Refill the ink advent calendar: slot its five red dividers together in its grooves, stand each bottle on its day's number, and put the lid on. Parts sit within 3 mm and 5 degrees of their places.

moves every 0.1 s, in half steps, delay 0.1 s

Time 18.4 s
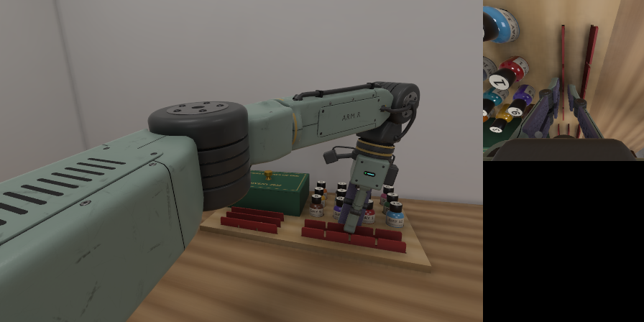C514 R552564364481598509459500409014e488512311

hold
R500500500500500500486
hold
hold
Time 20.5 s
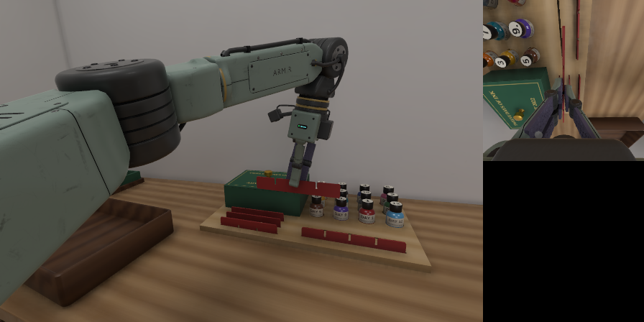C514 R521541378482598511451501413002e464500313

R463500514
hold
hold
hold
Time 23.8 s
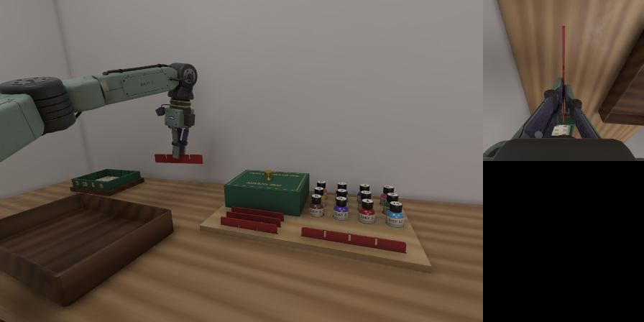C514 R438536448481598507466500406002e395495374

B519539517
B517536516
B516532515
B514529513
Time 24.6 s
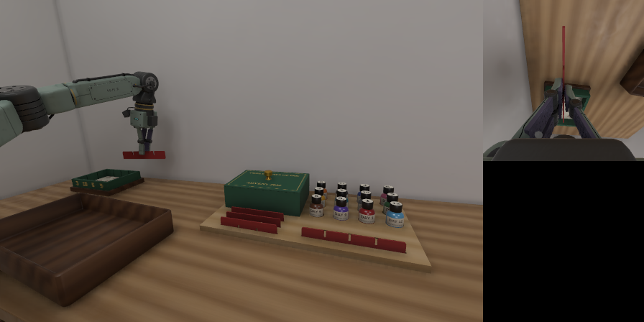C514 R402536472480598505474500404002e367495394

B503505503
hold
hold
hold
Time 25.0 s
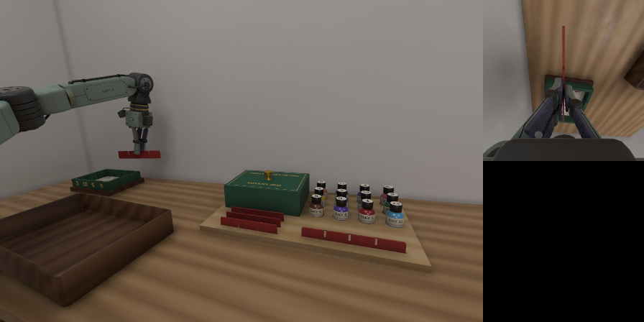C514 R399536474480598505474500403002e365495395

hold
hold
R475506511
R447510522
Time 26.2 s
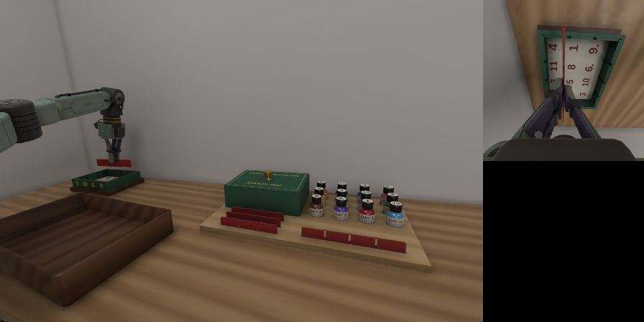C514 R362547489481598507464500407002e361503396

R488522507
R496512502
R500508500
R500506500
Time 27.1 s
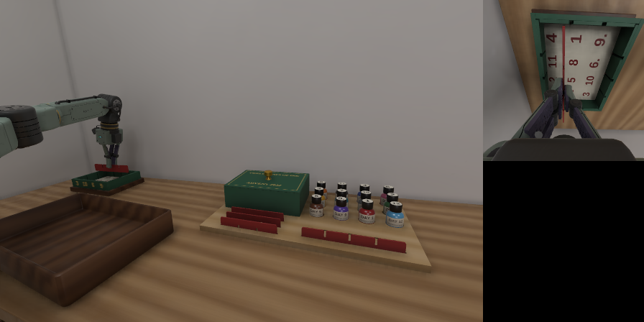C514 R360551490480598508463500407002e360505396

R502500490
R502500492500504498500
R502500496
hold
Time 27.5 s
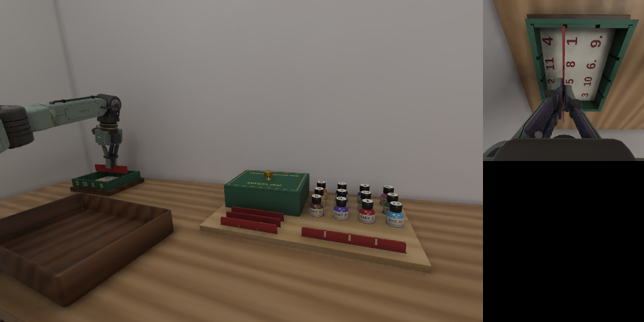C514 R361551488481598509460500408002e355504395

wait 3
R500502498
R500504498
R500506500
R500510500
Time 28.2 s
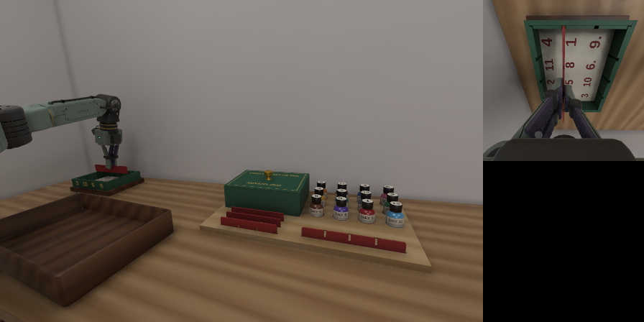C514 R361552488481598508460500408002e355505395

R500512500
R498512500
R500512500
R500512500
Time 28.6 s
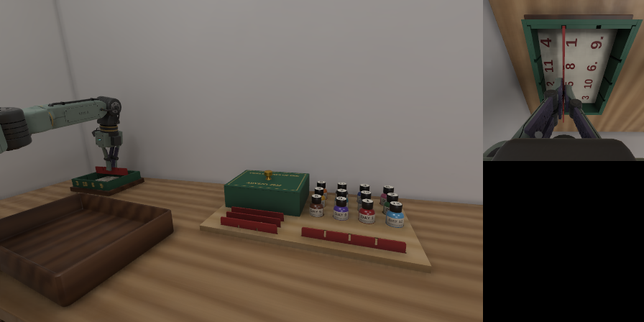C514 R361554488481598508460500408002e354506395

R500512500
R500512500
R500512500
R500512500
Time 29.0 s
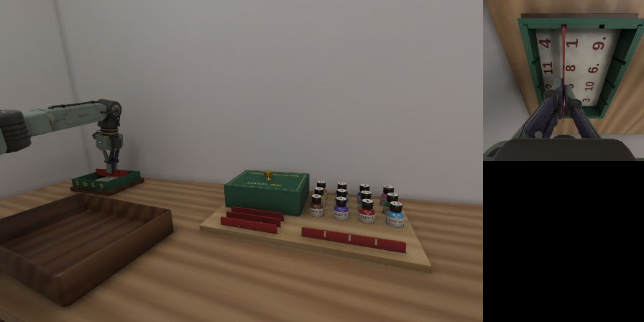C514 R361557488481598508460500408002e353507395

R500512500
R500512500
R500512500
R500512500
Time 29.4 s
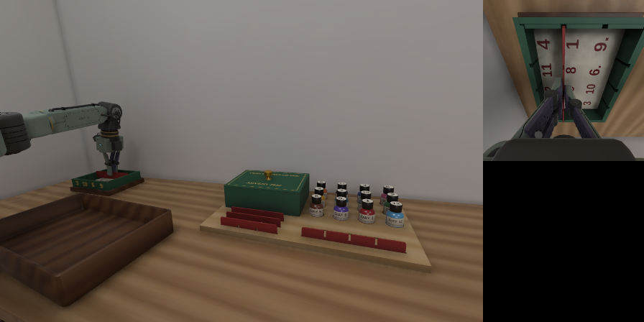C514 R361559488481598508460500408002e353509395

R500510500
R500506500
hold
hold
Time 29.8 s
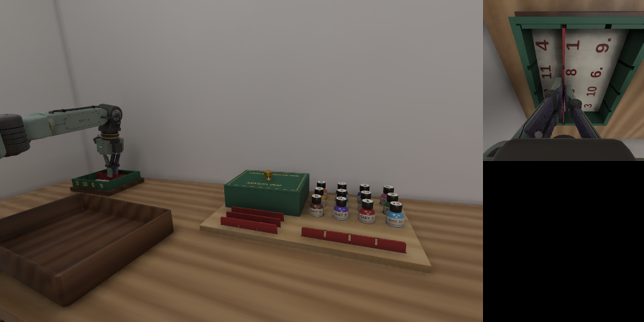C514 R361560488481598509460500408002e352509395

R500504500498500500510
R500504500498500500508
hold
hold
hold
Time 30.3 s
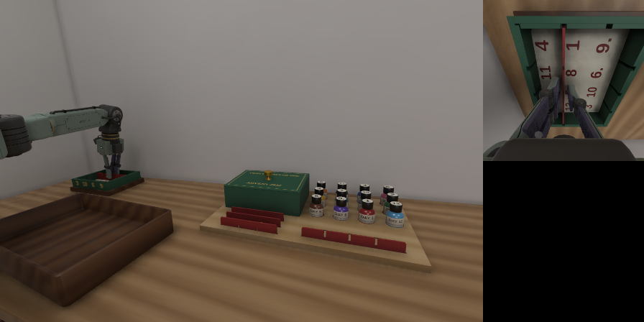C514 R361561488481598508460500408014e353509395

hold
R500470500e506478498
R506442496
R529424481
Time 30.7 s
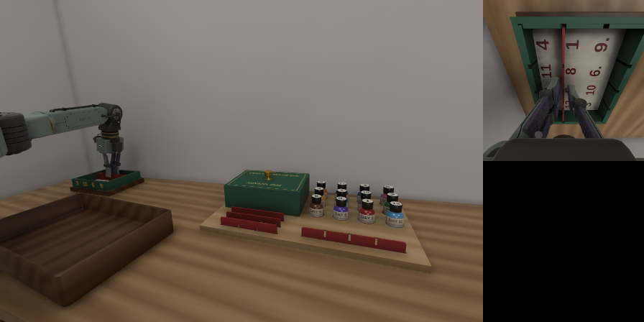C514 R361555488481598508460500408014e354506395

R554434462
R577456446e471468481
R589482436e473478483
R597498430498500498500e479488487
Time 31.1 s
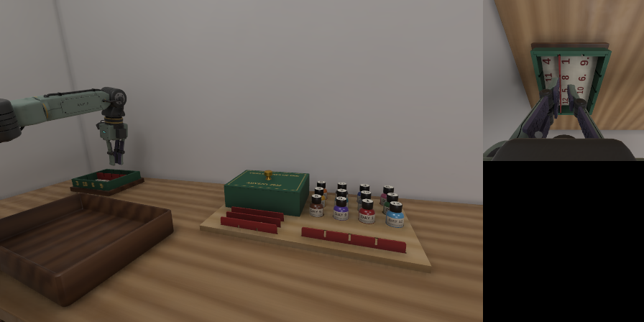C514 R375546477481598509460500408014e349499391

R595502432e488494493
R597502432496500496500e498496498
R597500432496500494500e506496502
R597502432e512496505
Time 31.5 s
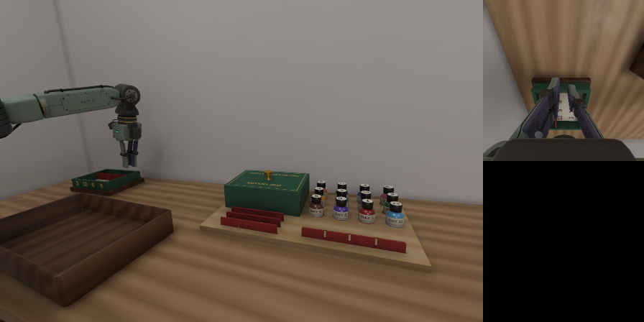C514 R395546463483598508460500408014e348498390

R597502432496498496500e520494507
R597500430496500496500
R597500430496500496500
R601500431498500496500e533498512
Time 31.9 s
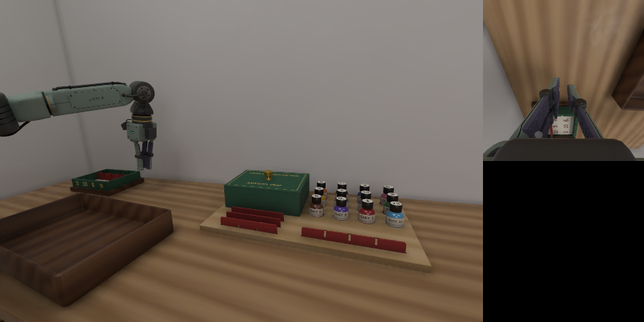C514 R415546449485599507460500408014e352497392

R599502433498500496500e541496514
R597500432498500496500e545496514
R595500434496500496500e545498512
R597500432496500496500e553498513
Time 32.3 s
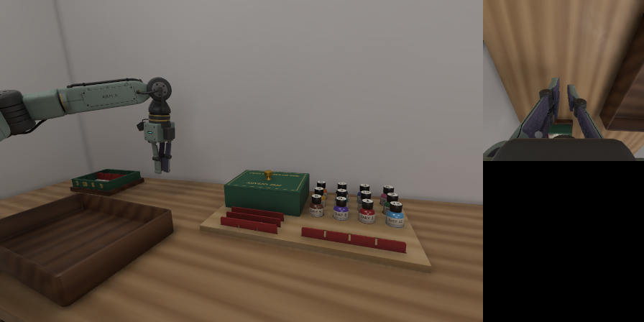C514 R435546435487599506460500408014e361496395

R599500431498500496500e559498513
R597500432498500496500e562498511
R597500432498500496500e566498509
R595502434498500496500e570500507
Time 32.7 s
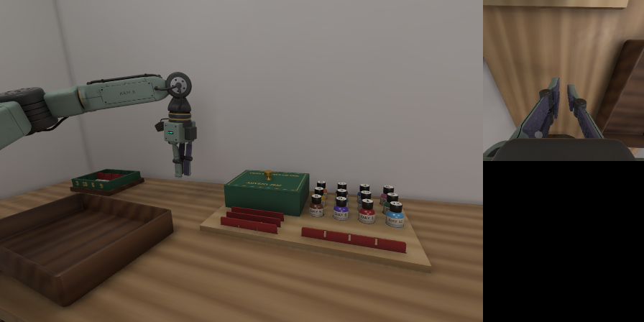C514 R455546421490599505460500408014e374495397

R597500432498500496500e574500503
R595500434498500496500e576498500
R597500432498502496500e580502498
R595500432498500496500e582502494
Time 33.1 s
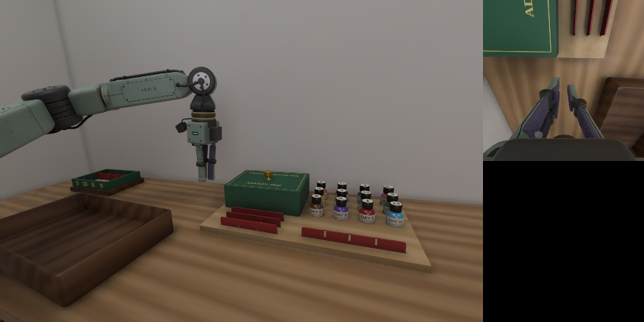C514 R475546407492600504460500408014e391495397

R597500432498500496500e585502488
R597500434498500496500e585500482
R599500431498500496500e589502478
R597500430498500496500e587506474
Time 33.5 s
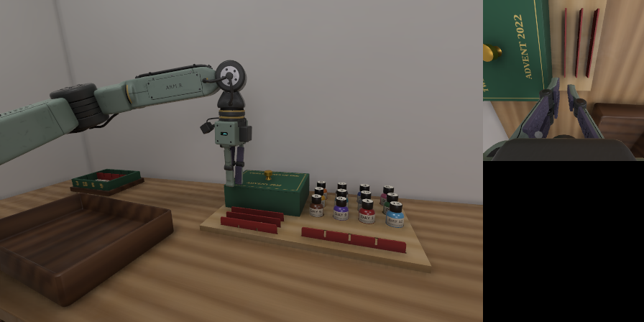C514 R496546393494600502460500408014e409495393

R595500432498502494500e588502468
R597500432e588502460
R595500434500500496500e586508456
R595502432498500496500e586510450
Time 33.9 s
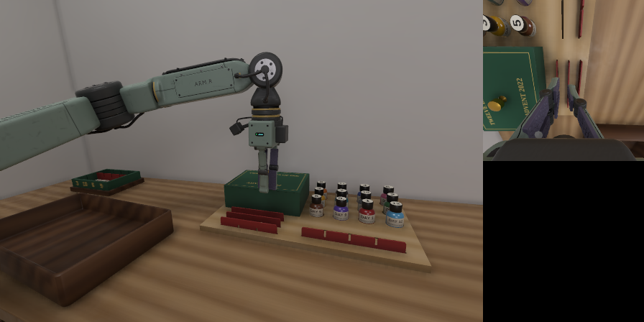C514 R515546379496600501459500409014e428496385

R597504432498500496500e589508440
R597506432500500494500e589510434
R597510432500500494500e588512426
R591518438
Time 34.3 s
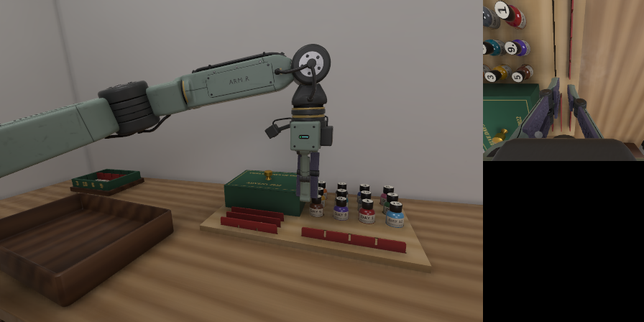C514 R535547365499600500460499409014e447499372

R581526446
R556530463
R533528478
R514522495
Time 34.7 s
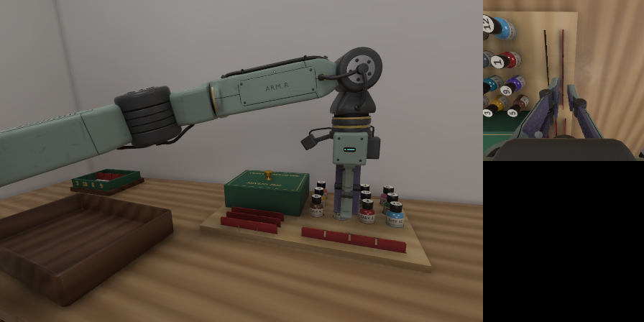C514 R547553356499600500460499409014e458503358

R506514498
R502508500
R500504500
R500502502
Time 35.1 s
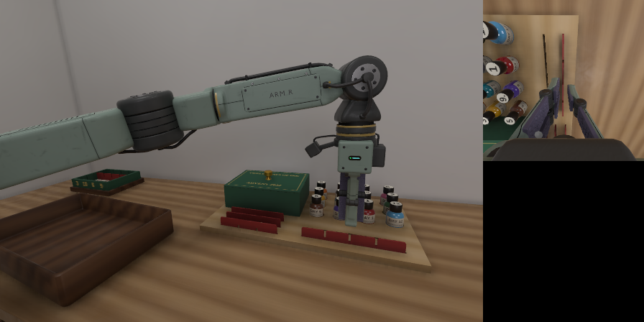C514 R548555356500600500460500409014e459505358

hold
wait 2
R500520502
R500538502
R500544502
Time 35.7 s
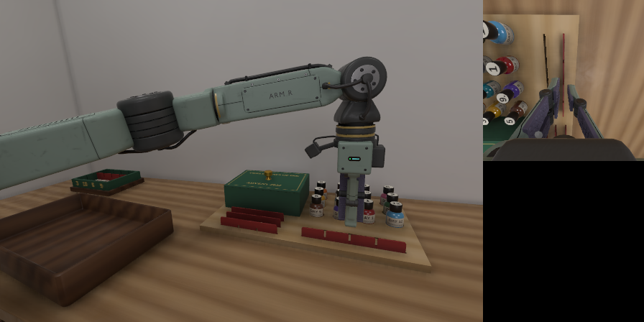C514 R548557356500600500460500409014e458507359

R500534500e500510506
R500522500
R500514500
hold
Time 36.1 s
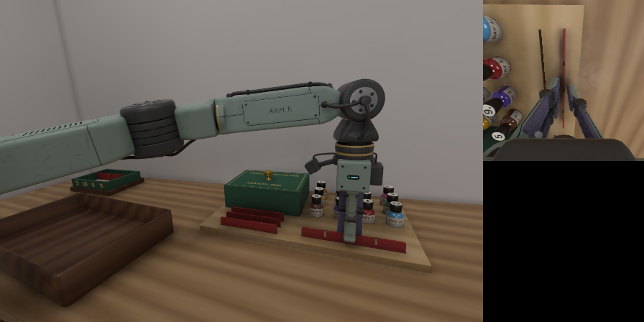C514 R548563356500600500460500409014e458508360

hold
hold
R500500500500500500486
hold
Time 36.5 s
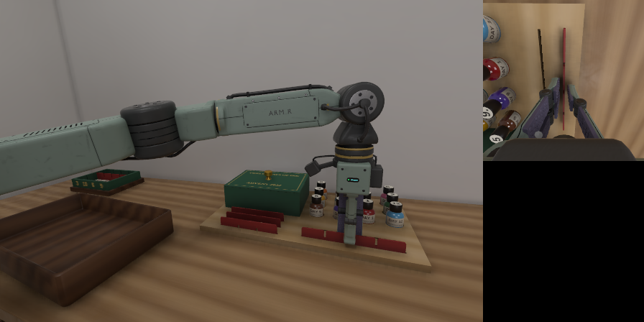C514 R548564356500600500460500409013e458509360

hold
hold
hold
hold
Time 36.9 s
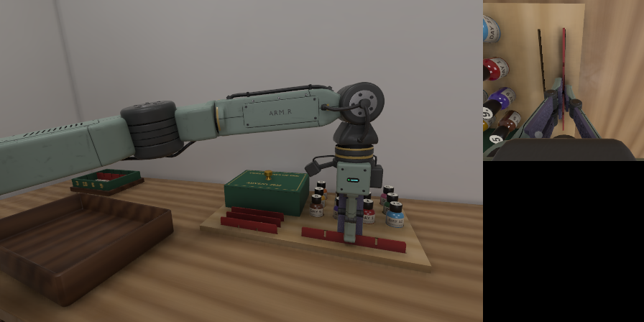C514 R548564356500600500460500409002e458509360

hold
hold
R500478500
R498454502
R492422506
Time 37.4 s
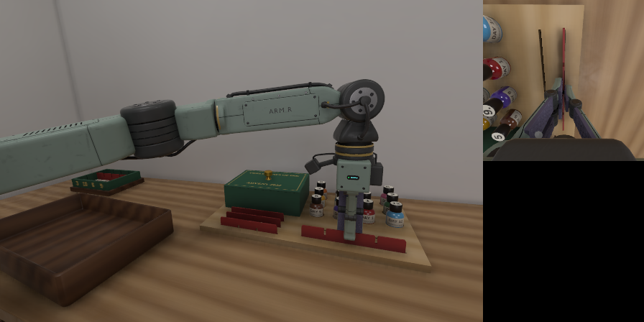C514 R548560356500600500460500409002e458507360

R479408513
R453416530e460450538
R428440545e435456567
R409470558e416472586
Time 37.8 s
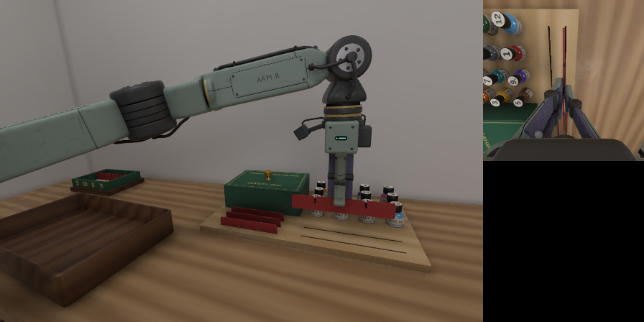C514 R540544362501600501460501409002e450498367

R403490562e408486586
R401500561e404494578
R401502559e405496568
R403502560e405496558
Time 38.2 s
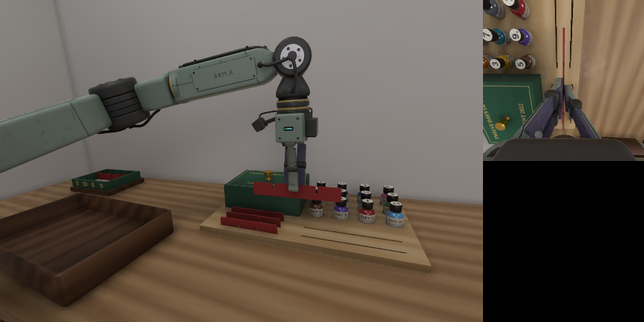C514 R519542374501600501460501409002e430495384

R409502558e410500548
R438502539e441502529
Re480500509
hold
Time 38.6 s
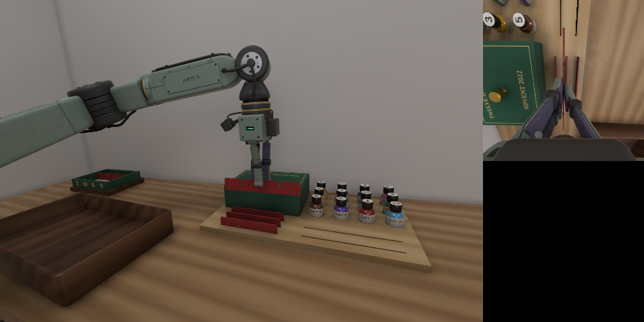C514 R507542382500600500460500409002e418495390

hold
hold
hold
R461500524
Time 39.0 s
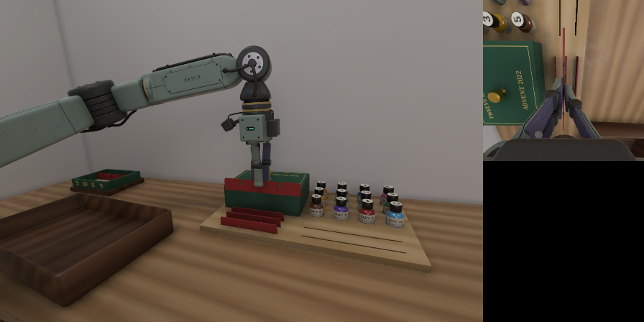C514 R507542382500600500460500409002e418495390

R420500550e421498528
R397500567e392502533
R399500563e401500523
R401500561e403502517
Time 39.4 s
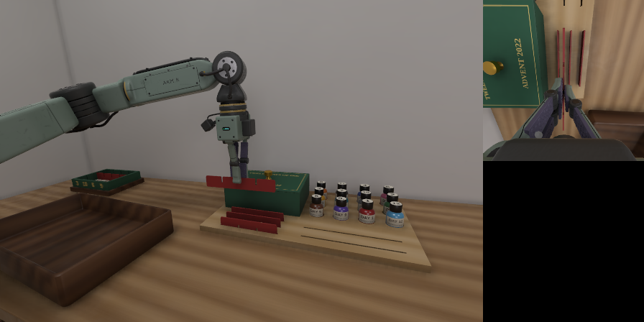C514 R489543394501600500460500409002e399495396

R403498562e407504512
R399500563e406508508
R399502563e406506502
R401500561
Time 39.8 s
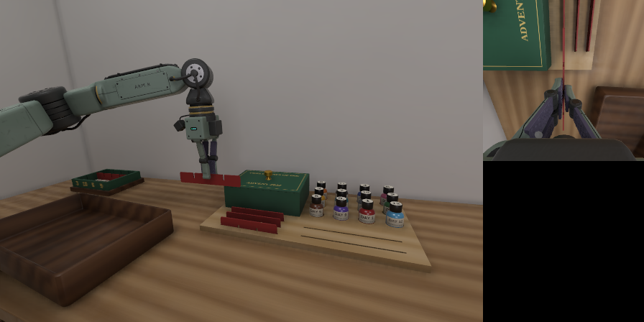C514 R469543406501600500459500409002e380496398

R401498561
R403500562e420510490
R403502562e425506486
R401500561e427506483
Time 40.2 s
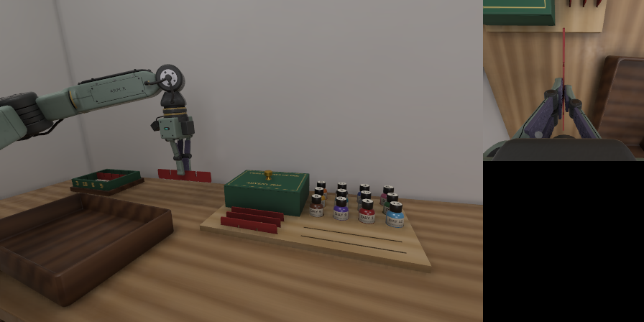C514 R449543419500600500460500409002e363498396

R401500561e431508481
R401500563e439508481
R403500562500498502500e447508481
R403500560e449508480
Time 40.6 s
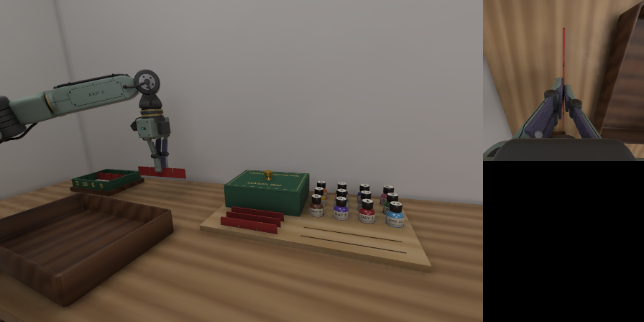C514 R428542432500600500460500408002e349500392

R403500560e453508480
R403500560e461506482
R403500562e465506482
R403500562e471504485
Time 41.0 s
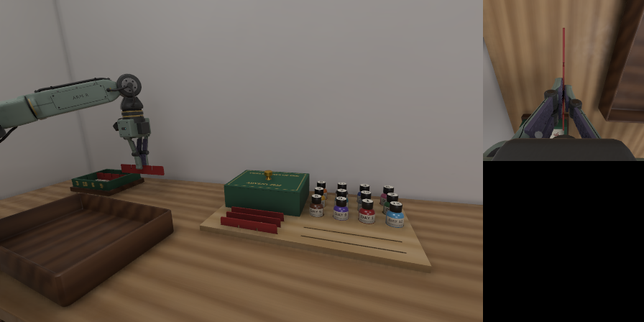C514 R408542444500600499460499408002e341502388

R401500561e477502487
R403500560e481500487
R403500562
R403500564
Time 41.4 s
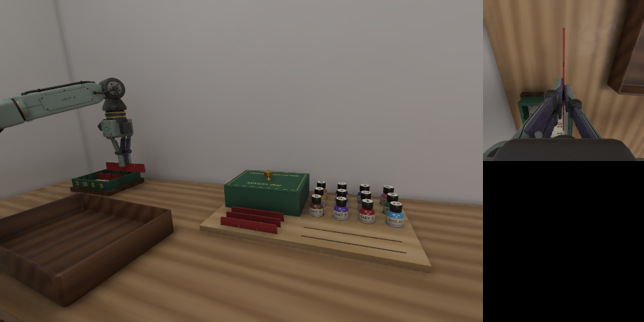C514 R388542457500600499460499408002e337503386

R403502562
R403502560e508498504
R405504560e518492509
R413514556
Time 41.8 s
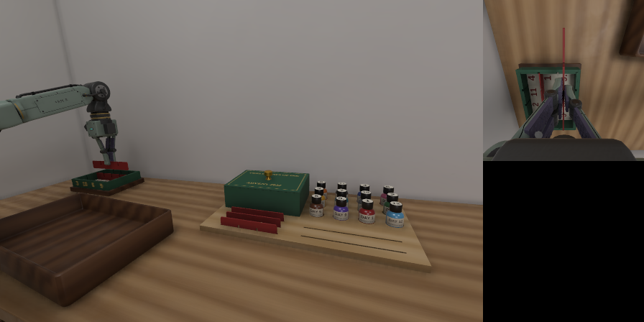C514 R367543470500600499460499408002e339503387

R426526549
R450534534
R475532519
R494524508
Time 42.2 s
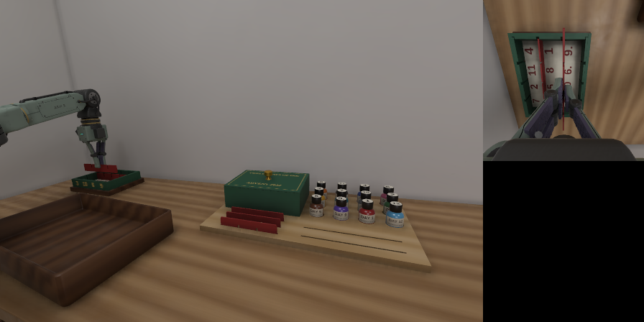C514 R356549477500600499460499408002e343506390

R500516502
hold
R502504500
R500502500
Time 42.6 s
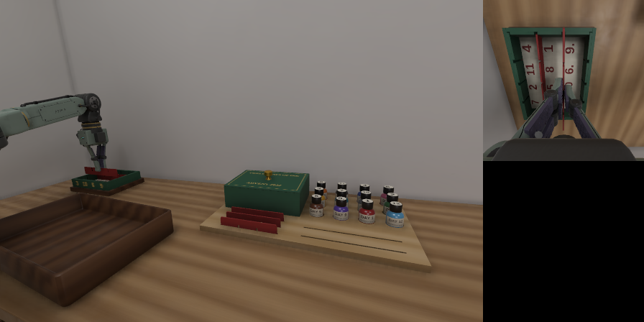C514 R356551477500600500460500408002e342507390

hold
hold
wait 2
R500504500
R500508500
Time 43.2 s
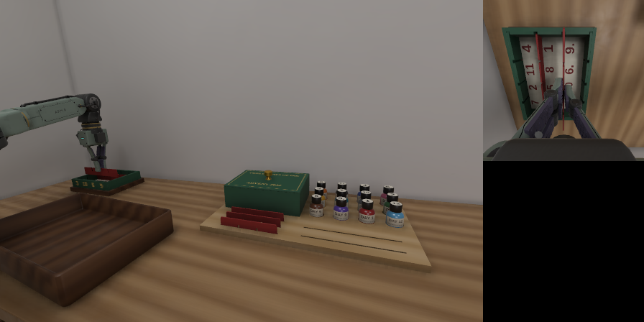C514 R356551477500600500460500408002e342507390

R500510500
R500512500
R500512500
R500512500
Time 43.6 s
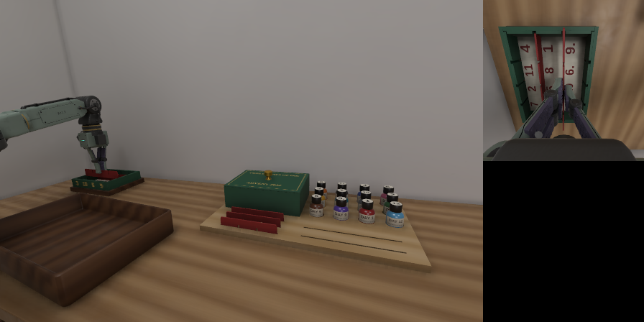C514 R356554477500600500460500408002e341509390

R500512500
R500512500
R500512500
R500512500
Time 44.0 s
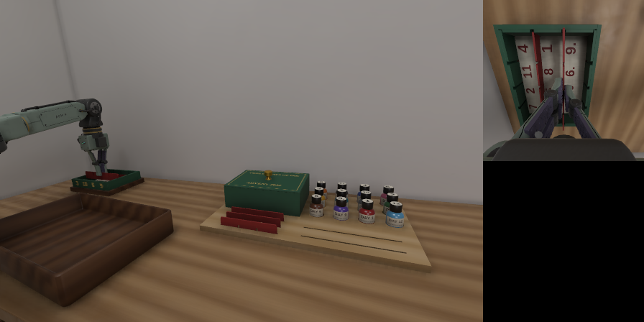C514 R356556477500600500460500408002e341510390

R500512500
R500512500
R500512500
R500512500
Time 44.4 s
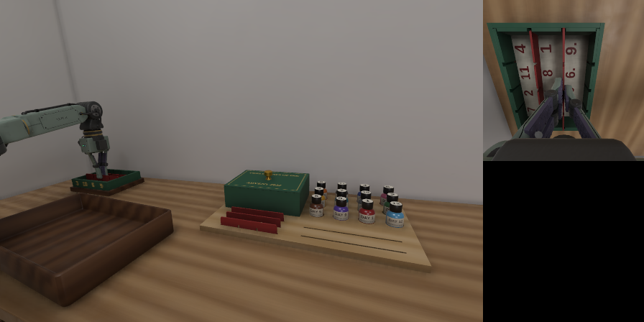C514 R356559477500600500460500408002e340511390

R500512500
R500512500
hold
R500504500
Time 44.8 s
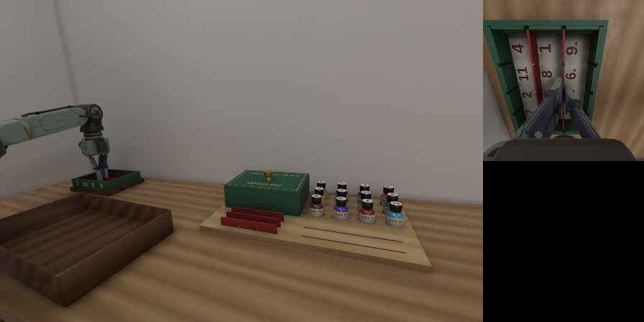C514 R356560477500600500460500408002e340512389

hold
hold
R500500500
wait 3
R500500500500500500510
R500500500500500500508
hold
hold
